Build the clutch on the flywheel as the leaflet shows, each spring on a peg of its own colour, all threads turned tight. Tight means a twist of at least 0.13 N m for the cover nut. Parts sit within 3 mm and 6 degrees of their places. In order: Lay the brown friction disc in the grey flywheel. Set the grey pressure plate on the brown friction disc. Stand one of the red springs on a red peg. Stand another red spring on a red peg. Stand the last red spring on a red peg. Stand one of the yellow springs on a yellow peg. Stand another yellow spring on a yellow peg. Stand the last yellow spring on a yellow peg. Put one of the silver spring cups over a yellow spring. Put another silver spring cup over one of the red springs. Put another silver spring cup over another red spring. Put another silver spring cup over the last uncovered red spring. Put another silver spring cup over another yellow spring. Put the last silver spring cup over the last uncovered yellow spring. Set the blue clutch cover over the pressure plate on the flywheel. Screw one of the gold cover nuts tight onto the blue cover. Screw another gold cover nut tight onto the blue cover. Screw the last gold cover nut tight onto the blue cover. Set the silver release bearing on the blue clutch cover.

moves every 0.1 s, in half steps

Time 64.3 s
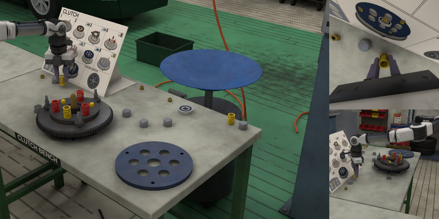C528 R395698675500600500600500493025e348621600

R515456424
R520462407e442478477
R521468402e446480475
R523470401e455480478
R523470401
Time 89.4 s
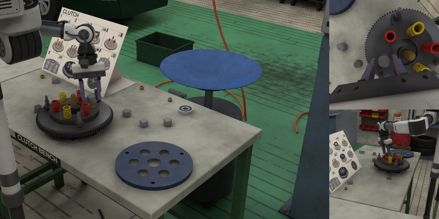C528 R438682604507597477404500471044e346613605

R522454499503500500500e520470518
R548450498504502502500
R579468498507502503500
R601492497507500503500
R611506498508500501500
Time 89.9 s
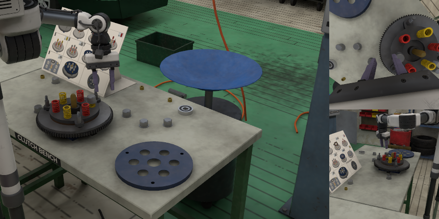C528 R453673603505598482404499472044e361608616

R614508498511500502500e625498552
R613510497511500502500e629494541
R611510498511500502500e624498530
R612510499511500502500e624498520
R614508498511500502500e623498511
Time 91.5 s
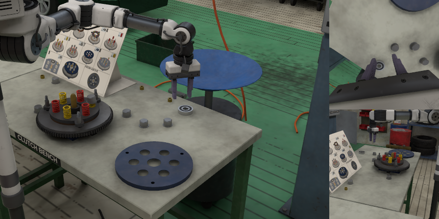C528 R519678602500600500404500472044e432609622

B493505500
B482512500
B470521500
B460528500
B453533500
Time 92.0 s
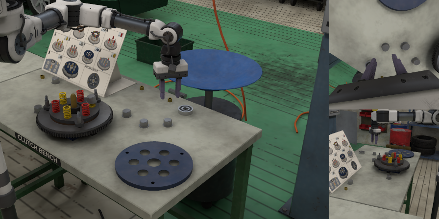C528 R505678602500600500404500472044e418609622

B450535500
B451534500
B456530500
B464525500
B475518500
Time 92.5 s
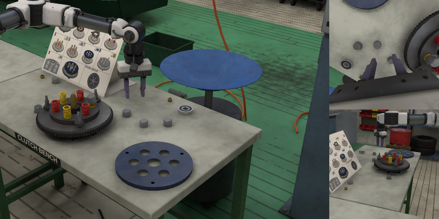C528 R475678602501600500404500472044e388609622

B487509500
hold
hold
hold
hold
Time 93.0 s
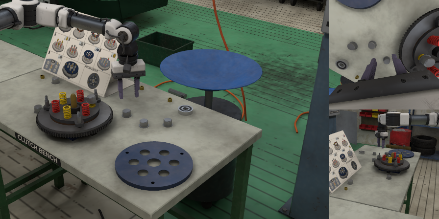C528 R472679602500600500404500472044e385609622

hold
hold
R503502500500500500506
R510502500
R523506498
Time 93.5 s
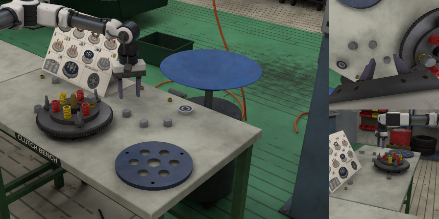C528 R473679602500600499404500472050e385610622

R545514498
R567522497
R581526497
R587526495e584514456
R590530495e584512448
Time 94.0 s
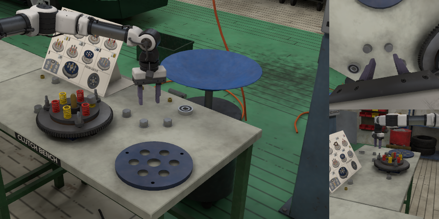C528 R492685601500600499404500472050e402614614

R588532497
R574542497
R555548498
R529540499
R510528500
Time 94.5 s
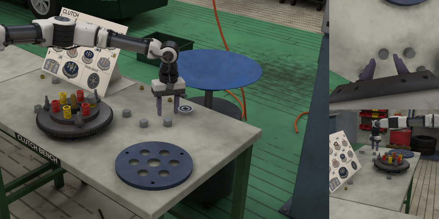C528 R506695601500600499404500472050e418620601

R501514502
R500506500
R500502500
hold
hold
R500508500
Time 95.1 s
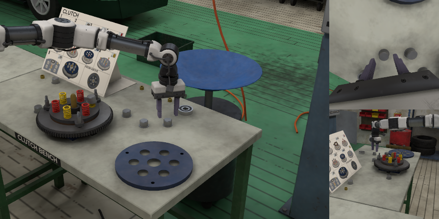C528 R507697601500600499404500472050e418621601

R500516500
R500528500
R501536502
R502532499
R502522499
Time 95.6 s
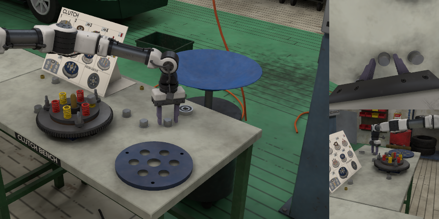C528 R507704601500600499404500472050e419625599

R501510502
hold
hold
R500500500500500500471
hold
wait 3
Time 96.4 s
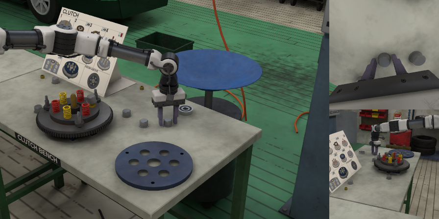C528 R507705601500600499404500472036e419626598

hold
hold
hold
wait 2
R500484500e499484506
R494468499
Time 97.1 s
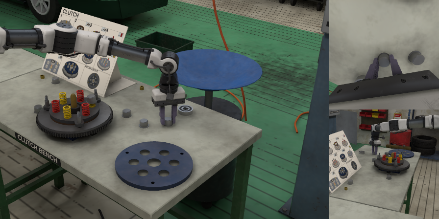C528 R507703601500600500404500472030e419625599

R468452496
R437446491
R413446488e417466570
R400452483e410466566
R395456483e413470557
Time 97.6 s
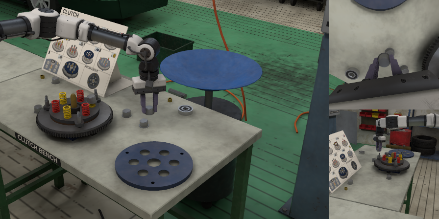C528 R487690598501600500404501472030e402616613

R395456483e410472549
R395456483
R395456483
R397458482
R397456482e411468523
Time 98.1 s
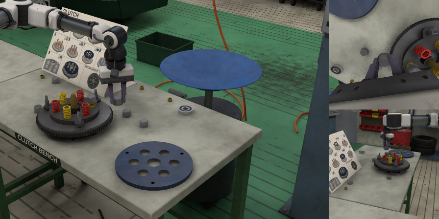C528 R460679593501600500404501472030e378610624

R395456483e412464518
R395460483
R402474483
R414490485
R447512491
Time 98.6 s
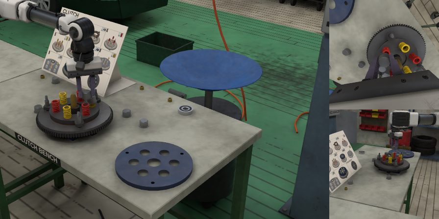C528 R436672589501600500404501472030e355605627

R480526497
R499522498
hold
hold
hold
hold
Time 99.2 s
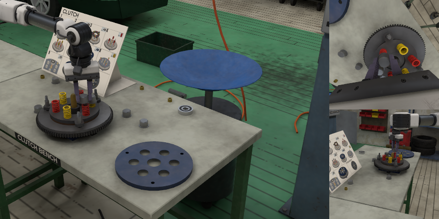C528 R435675589500600500404500472030e354607627

R503510500
R504520499e510502503
R503526498503500500500
R503528500
R502528499500500500500
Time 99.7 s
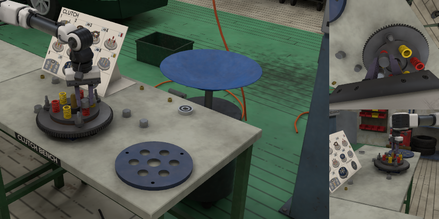C528 R436681589500600501404500472030e355608627

R500522500499500498514
R500512500
R500504500500500500500
hold
hold
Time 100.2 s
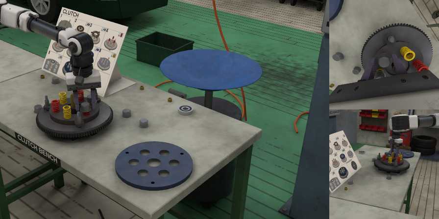C528 R436684589500600500404500472044e355610626

hold
R500488500
R501472502500500500506
R503448505
R511434512500502500500
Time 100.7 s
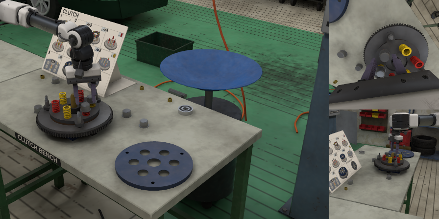C528 R436676589500600500404501472050e355607627

R537454532500504500500e522474499
R562488554500508500500e539492500
R575514565500510500500e552508498
R575524565500510500500e553514499
R575530565500510500500
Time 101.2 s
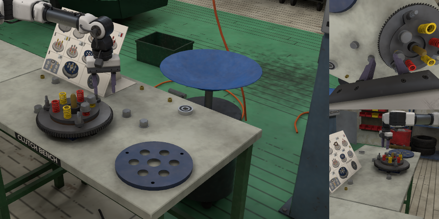C528 R453675604500600500402500480050e365606626

R574534563500510500500
R570544561500510500500
R562556554502510499500e552528488
R543570536500508497500e541532488
R520578518502506499500e523534491
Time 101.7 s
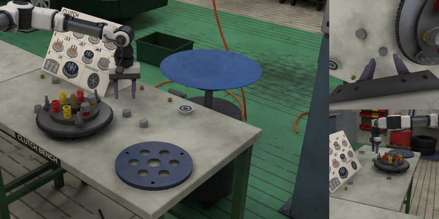C528 R468689617500600499401500488050e379613623

R506564505502504499500
R503540500
R500518500
R500506500
hold
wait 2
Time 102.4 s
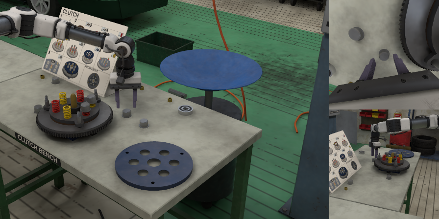C528 R468697617500600500401500489050e380618623

R500508500
R500516500
R500528500
R500536500
R500534500
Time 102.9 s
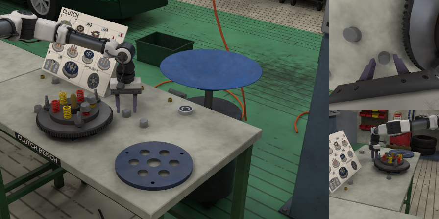C528 R468703617500600500401500489050e381621622

R501522502
R500510500
hold
hold
R500500500500500500471
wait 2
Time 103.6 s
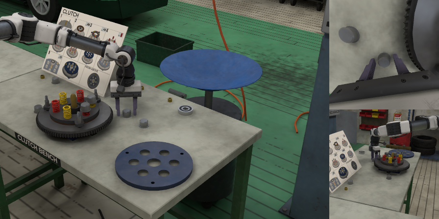C528 R468705617500600500401500489050e381623621

hold
hold
hold
hold
hold
R500486500
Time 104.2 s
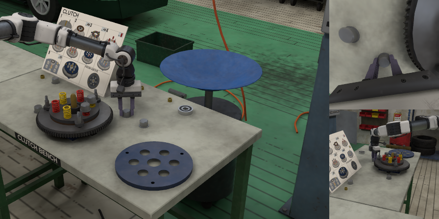C528 R468705617500600500401500489030e381623621

R501470502
R501444502e495468506
R497424500e491456509
R490408500e481448511
R479406498e476450512
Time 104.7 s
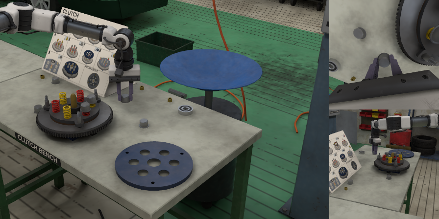C528 R467687617501600500401501489030e379614623

R454416498e452452515
R429434496
R412454496
R404472492
R399484493e402486503
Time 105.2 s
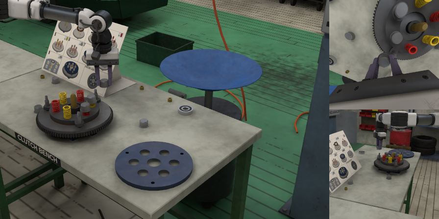C528 R446673616501600500401501489030e360606627

R398488494
R402494493
R415502494e416494488
R449512497e453498492
R479520498e480506497
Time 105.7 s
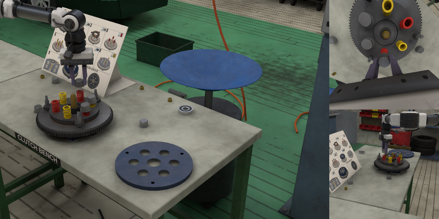C528 R426673614500600500401500489030e338604625

R497516500
R500510500
hold
hold
hold
R503512500
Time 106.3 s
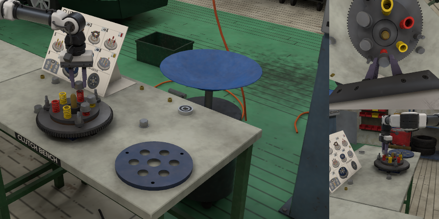C528 R426675614500600500401500489030e337605625

R504522502
R504530502
R501530502
R500528500
R499524498502500499514
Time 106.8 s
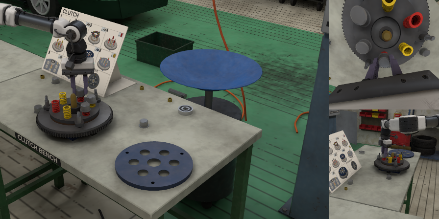C528 R427683615500600500401500489030e338609625

R500514500
hold
hold
hold
hold
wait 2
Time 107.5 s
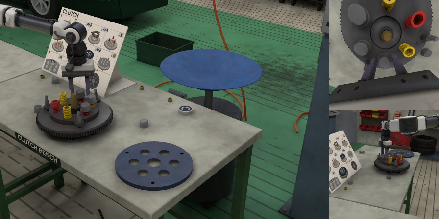C528 R427684614500600501401501489044e338610625

R500488500
R500472500500500500506
R496448501e493470500
R486436505
R454460511
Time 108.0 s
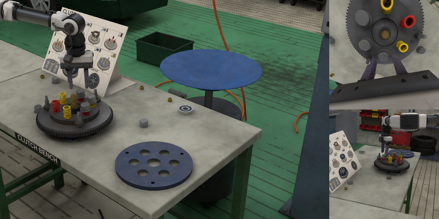C528 R425674615501600501401501489050e336604624

R423494515497500500500e422490476
R408520518e409500468
R406530520
R408536518
R411538519
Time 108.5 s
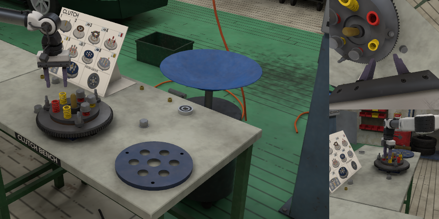C528 R403678619501600500401501489050e313605616

R411540519
R417546517
R438558512e457516467
R461564508
R482554505
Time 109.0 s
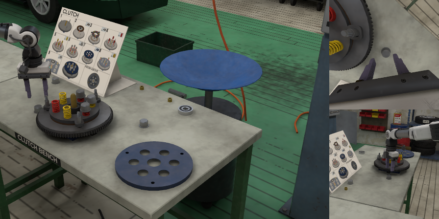C528 R384692623501600500401501489050e299609606

R494536502
R498518501
hold
hold
hold
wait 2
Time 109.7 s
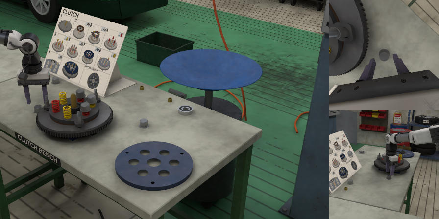C528 R383697623500600500401500489050e299612605

R500506500
R500516500
R501528502
R501536502
R500530500
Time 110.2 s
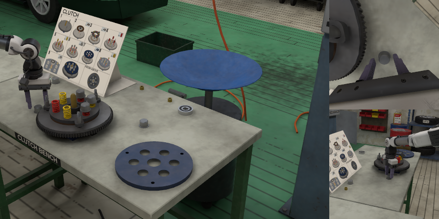C528 R383703624500600500401500489050e300615606

R500520500
R500510500
hold
hold
R500500500500500500471
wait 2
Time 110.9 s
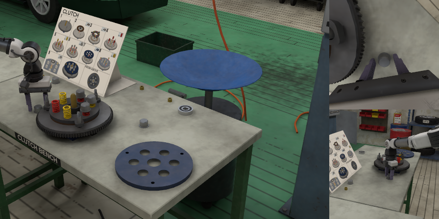C528 R383705624500600500401500489049e300617606

hold
hold
hold
hold
hold
R500484500
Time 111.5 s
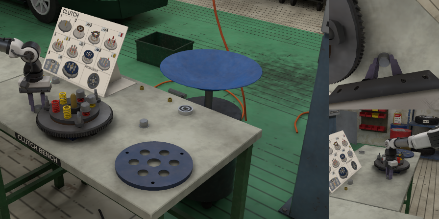C528 R383705624500600500401500489030e300617606

R500464500
R500434500
R500410497
R511398488e497440502
R522400472
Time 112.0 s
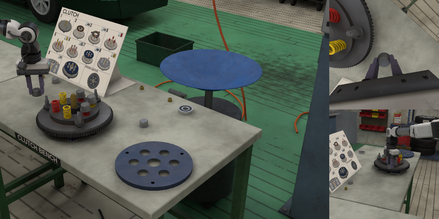C528 R385684622501600500401501489030e298607605

R540420450
R558444432
R568466420e564486543
R571480416
R571488416
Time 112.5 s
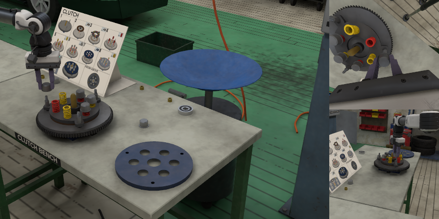C528 R401672603500600500401500489030e311600614

R564494423500500500500
R540510450
R519522479
R504518495
R500508500
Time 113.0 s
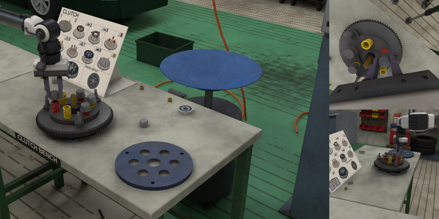C528 R409675594500600500401500489030e324603620

hold
hold
hold
R498510501
R497522500
R499530498
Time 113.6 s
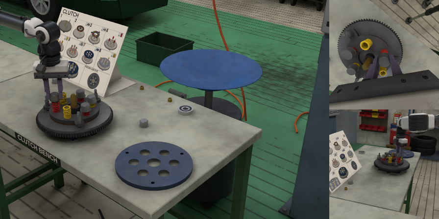C528 R409677594500600500401500489030e323605620

R500530500
R500528500
R500524500500500500514
R500514500
hold
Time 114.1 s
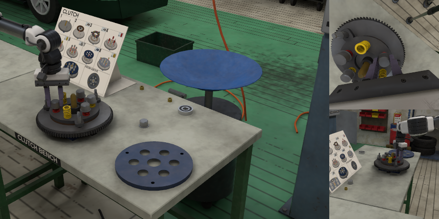C528 R409684594500600500401500489030e324608621

hold
hold
hold
hold
hold
R500486500
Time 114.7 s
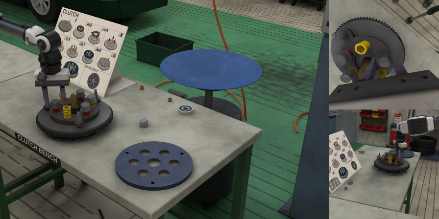C528 R409684594500600500401500489044e324609621

R500466500500500500506
R503436500
R513418501500498500500e508454501
R549438504500494500500e552464515
R588474507500490500500
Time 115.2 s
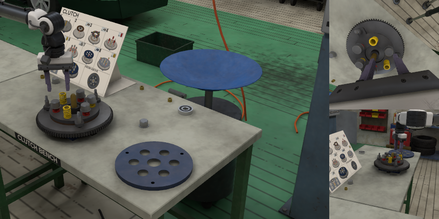C528 R415668594501600500401501486050e328601622

R609504506500488500500
R612520507500486500500
R609528506500486500500e614518513
R609532506500486500500e611516505
R611532508500486500500
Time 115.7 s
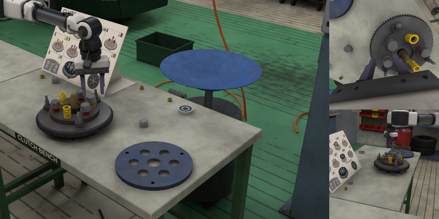C528 R445674596500600499403499474050e358604627

R611534508502484499500
R611534508502484499500
R609532506502484499500e602520477
R609536506502486499500e595522472
R605540507500488497500e593530466
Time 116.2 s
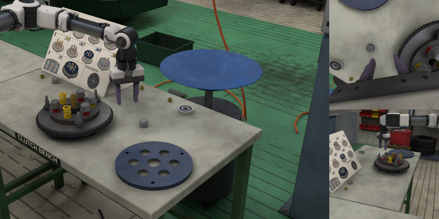C528 R474683598500600500408499461050e385611622

R588554507500488497500e575530467
R563568507502490499500
R535562505502494499500
R511546502
R501524502
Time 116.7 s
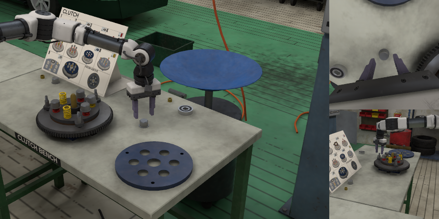C528 R485696599500600500410500456050e399619615

hold
R498502501
hold
hold
hold
R500508500
